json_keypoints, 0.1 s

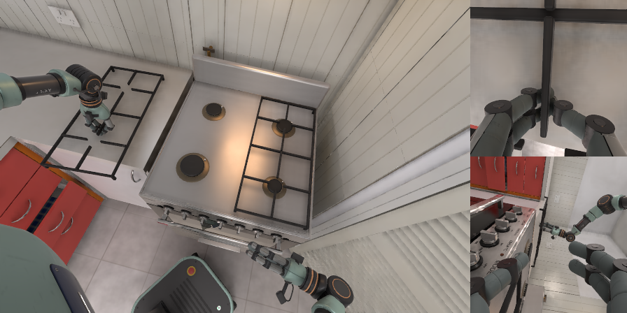R 355 -15 81, -32 95 -2, -23 -5 97, 46, tips 0 -32 146, 12 31 146, -12 31 146. L 236 670 27, -19 7 -98, 60 -78 -18, 0, tips 0 2 144, 12 -2 145, -12 -3 145. Camera 238 7 725, 38 31 -87, 73 -68 7
{"right": {"points": [393.7, -128.2, 84.0, 362.3, -13.0, 49.1, 347.2, -16.5, 113.1], "thumb": [0.0, -32.0, 145.6], "index": [11.5, 30.9, 146.3], "middle": [-11.5, 30.9, 146.3]}, "left": {"points": [258.6, 660.8, 144.4, 241.7, 661.8, 25.1, 229.6, 677.3, 28.6], "thumb": [0.0, 2.1, 143.9], "index": [11.5, -2.1, 144.8], "middle": [-11.5, -3.1, 145.2]}}

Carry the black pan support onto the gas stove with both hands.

{"right": {"points": [393.9, -128.8, 83.9, 362.4, -13.6, 49.0, 347.4, -17.1, 113.0], "thumb": [0.0, -31.7, 145.2], "index": [11.5, 31.0, 146.3], "middle": [-11.5, 31.0, 146.3]}, "left": {"points": [245.1, 632.2, 147.6, 227.1, 632.2, 28.6, 214.4, 647.2, 32.2], "thumb": [0.0, -19.3, 130.2], "index": [11.5, 14.0, 136.0], "middle": [-11.5, 14.9, 135.2]}}
